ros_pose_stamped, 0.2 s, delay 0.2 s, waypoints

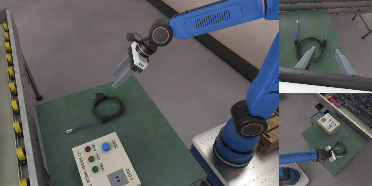R 831 -354 842, 63 -22 -75, -33 -94 0, 66. Camera 1053 340 1453, -31 -65 -69, -90 44 0
pose: {position: {x: 0.8307, y: -0.3544, z: 0.8418}, orientation: {x: 0.922, y: -0.155, z: 0.350, w: 0.061}}
gripper: {position: 0.0657}

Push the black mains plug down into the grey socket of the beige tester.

pose: {position: {x: 0.8483, y: -0.3613, z: 0.8198}, orientation: {x: 0.919, y: -0.162, z: 0.354, w: 0.065}}
